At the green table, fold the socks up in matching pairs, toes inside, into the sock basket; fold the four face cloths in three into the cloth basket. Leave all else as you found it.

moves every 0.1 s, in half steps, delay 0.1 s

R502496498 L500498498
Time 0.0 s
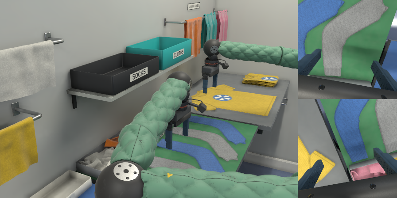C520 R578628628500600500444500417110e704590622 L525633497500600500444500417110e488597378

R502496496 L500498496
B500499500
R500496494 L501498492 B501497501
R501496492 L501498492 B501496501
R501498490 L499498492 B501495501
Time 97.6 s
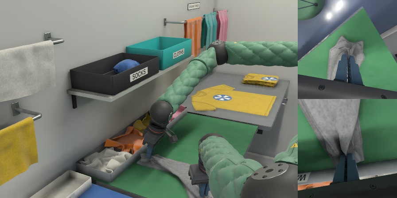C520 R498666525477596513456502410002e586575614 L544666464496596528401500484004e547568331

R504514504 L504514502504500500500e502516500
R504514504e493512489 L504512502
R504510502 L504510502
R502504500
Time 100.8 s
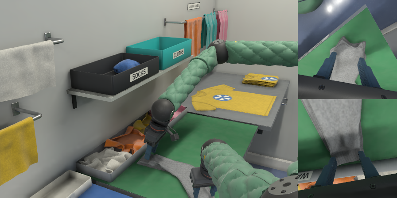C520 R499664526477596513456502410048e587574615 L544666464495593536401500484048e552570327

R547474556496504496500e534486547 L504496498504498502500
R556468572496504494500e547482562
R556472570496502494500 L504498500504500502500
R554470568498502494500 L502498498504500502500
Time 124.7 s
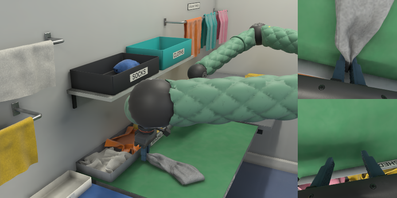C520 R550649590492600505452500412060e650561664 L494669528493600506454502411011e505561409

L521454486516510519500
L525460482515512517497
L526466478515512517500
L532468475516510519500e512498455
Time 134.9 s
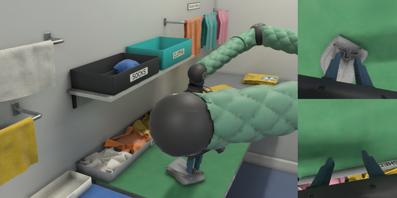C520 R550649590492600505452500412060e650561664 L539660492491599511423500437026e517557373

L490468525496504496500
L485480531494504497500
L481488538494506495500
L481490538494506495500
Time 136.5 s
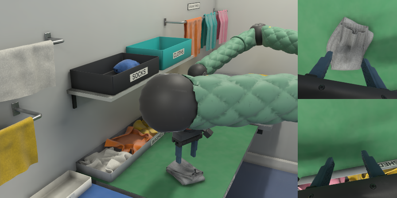C520 R550648590492600505452500412060e650561664 L533655503498600504419501441075e512552386

L502502504496500496527
L502504502496500498500
L502506502
L502508500
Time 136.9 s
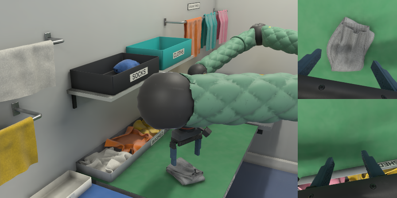C520 R550648590492600505452500412060e650561664 L533656503500600501419500441110e511552389

L502510500
L502516500
L502524500e493514515
L502528500e493516517
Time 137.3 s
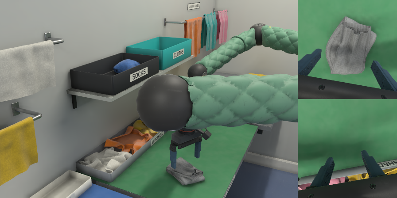C520 R550648590492600505452500412060e650561664 L533659503500600500419500441110e511553390

L502530500500500500500e493518517
L502530500e493522517
L502528500e493520515
L502526500e493516517
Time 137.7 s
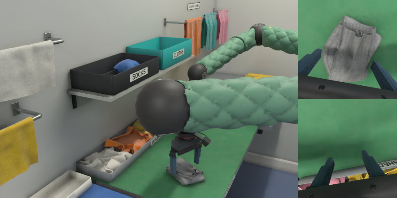C520 R550648590492600505452500412060e650561664 L533666504500600500419500441110e510556391

L502520500
L502512500
L502510498
L502506498
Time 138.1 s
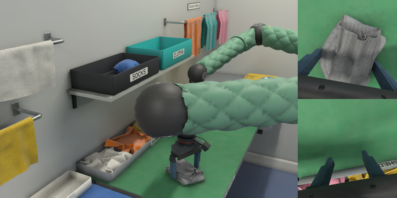C520 R550648590492600505452500412060e650561664 L533670504500600500419500441110e509559393

hold
hold
hold
L502500500500500500497
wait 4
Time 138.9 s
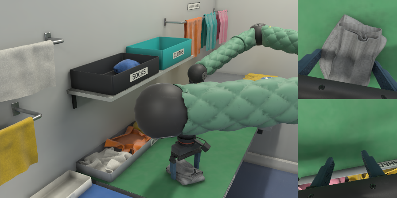C520 R550648590492600505452500412060e650561664 L533671504500600500419500441110e509559393

L502500500500500500497
hold
L502500498500500500497
hold
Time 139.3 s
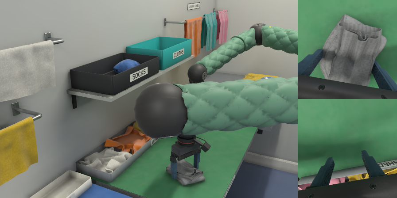C520 R550648590492600505452500412060e650561664 L533671504500600500419500441104e509559393

L502502498500500500497
hold
L502500500500500500497
hold
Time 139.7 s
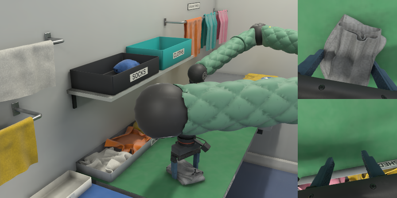C520 R550648590492600505452500412060e650561664 L533671504500600500419500441099e509559393

L502502500500500500497
hold
L502500498500500500497
hold
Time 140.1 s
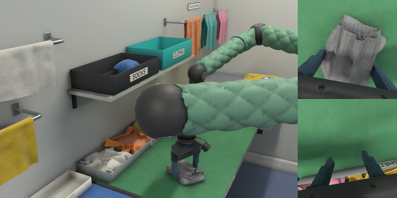C520 R550648590492600505452500412060e650561664 L533671504500600500419500441094e509559393

L502502498500500500497
hold
L502500500500500500497
hold
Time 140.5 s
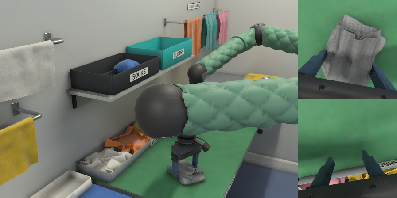C520 R550648590492600505452500412060e650561664 L533671504500600500419500441089e509559393

L502502500500498500497
hold
L502500498500500500497
hold
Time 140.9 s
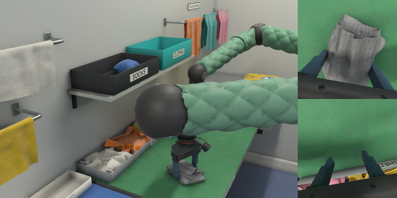C520 R550648590492600505452500412060e650561664 L534671504500600500419500441084e509559393

L502502500500500500497
hold
L502500498500500500497
hold
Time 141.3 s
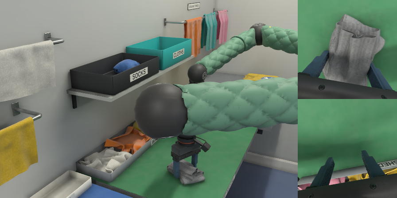C520 R550648590492600505452500412060e650561664 L534671504500600500419500441079e509559393

L502502500500500500497
hold
L502500500500498500497
hold
